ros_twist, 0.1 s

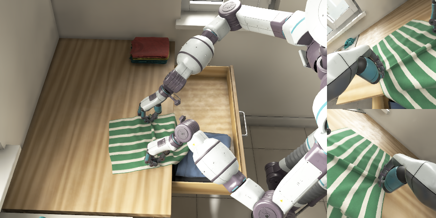R 724 -228 134, 0 0 -100, 99 12 0, 0, tips 23 52 149, 30 71 153, 6 73 153. L 688 17 133, 1 0 -100, -99 -13 -1, 0, tips 22 -52 149, 30 -69 152, 6 -71 152. Base. Camera 682 1061 1618, -1 -67 -74, -100 1 1

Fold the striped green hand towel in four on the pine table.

right_twist: {linear: {x: 0.011, y: 0.000, z: 0.003}, angular: {x: 0.00, y: 0.00, z: 0.00}}
right_gripper: {position: 0.000}
right_thumb: {thumb_x: 0.006, thumb_y: 0.086, thumb_z: -0.037}
right_index: {index_x: 0.002, index_y: -0.050, index_z: -0.017}
right_middle: {middle_x: 0.000, middle_y: -0.049, middle_z: -0.011}
left_twist: {linear: {x: 0.013, y: -0.006, z: 0.000}, angular: {x: 0.00, y: 0.00, z: 0.00}}
left_gripper: {position: 0.000}
left_thumb: {thumb_x: 0.004, thumb_y: -0.063, thumb_z: -0.020}
left_index: {index_x: 0.000, index_y: 0.046, index_z: -0.011}
left_middle: {middle_x: 0.000, middle_y: 0.021, middle_z: -0.009}
cmd_vel: {linear: {x: 0.000, y: 0.000}, angular: {z: 0.00}}
